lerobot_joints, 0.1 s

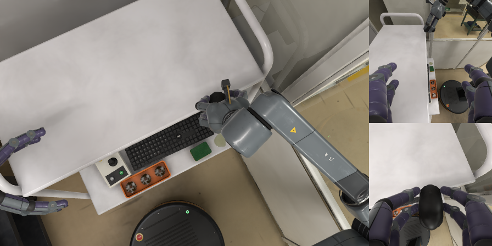R joints 75 98 -52 120 -95 88 -54, 524 -418 1357, 45 -14 -88, -23 -97 4, 44, tips 22 -32 176, 22 32 176, -22 34 176, -22 -34 176. L joints 72 46 -42 94 -63 92 -132, 543 48 1481, -8 -75 -66, -100 9 2, 151, tips 22 88 176, 22 -88 176, -22 -88 176, -22 88 176. Torso joints 834. Camera 384 -226 2189, 16 -9 -98, -45 -89 1
{"right_j1.pos": 75.2, "right_j2.pos": 97.6, "right_j3.pos": -52.2, "right_j4.pos": 120.3, "right_j5.pos": -94.6, "right_j6.pos": 87.7, "right_j7.pos": -54.4, "right_grip.pos": 29, "right_thumb_x.pos": 22.1, "right_thumb_y.pos": -31.8, "right_thumb_z.pos": 176.1, "right_index_x.pos": 22.1, "right_index_y.pos": 31.9, "right_index_z.pos": 176.1, "right_middle_x.pos": -22.1, "right_middle_y.pos": 34.4, "right_middle_z.pos": 176.1, "right_ring_x.pos": -22.1, "right_ring_y.pos": -34.1, "right_ring_z.pos": 176.0, "left_j1.pos": 71.8, "left_j2.pos": 45.8, "left_j3.pos": -42.1, "left_j4.pos": 94.5, "left_j5.pos": -63.1, "left_j6.pos": 91.9, "left_j7.pos": -131.5, "left_grip.pos": 100, "left_thumb_x.pos": 22.1, "left_thumb_y.pos": 87.6, "left_thumb_z.pos": 175.9, "left_index_x.pos": 22.1, "left_index_y.pos": -87.7, "left_index_z.pos": 175.8, "left_middle_x.pos": -22.1, "left_middle_y.pos": -87.7, "left_middle_z.pos": 175.8, "left_ring_x.pos": -22.1, "left_ring_y.pos": 87.7, "left_ring_z.pos": 175.8, "t1.pos": 833.7}

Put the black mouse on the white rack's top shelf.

{"right_j1.pos": 73.8, "right_j2.pos": 87.1, "right_j3.pos": -50.6, "right_j4.pos": 113.2, "right_j5.pos": -100.8, "right_j6.pos": 90.8, "right_j7.pos": -53.5, "right_grip.pos": 30, "right_thumb_x.pos": 22.1, "right_thumb_y.pos": -32.5, "right_thumb_z.pos": 176.1, "right_index_x.pos": 22.1, "right_index_y.pos": 31.6, "right_index_z.pos": 175.5, "right_middle_x.pos": -22.1, "right_middle_y.pos": 8.4, "right_middle_z.pos": 169.1, "right_ring_x.pos": -22.1, "right_ring_y.pos": -9.1, "right_ring_z.pos": 169.0, "left_j1.pos": 71.8, "left_j2.pos": 45.9, "left_j3.pos": -42.0, "left_j4.pos": 94.6, "left_j5.pos": -63.0, "left_j6.pos": 91.9, "left_j7.pos": -131.5, "left_grip.pos": 100, "left_thumb_x.pos": 22.1, "left_thumb_y.pos": 87.6, "left_thumb_z.pos": 175.9, "left_index_x.pos": 22.1, "left_index_y.pos": -87.7, "left_index_z.pos": 175.8, "left_middle_x.pos": -22.1, "left_middle_y.pos": -87.7, "left_middle_z.pos": 175.8, "left_ring_x.pos": -22.1, "left_ring_y.pos": 87.7, "left_ring_z.pos": 175.8, "t1.pos": 833.7}
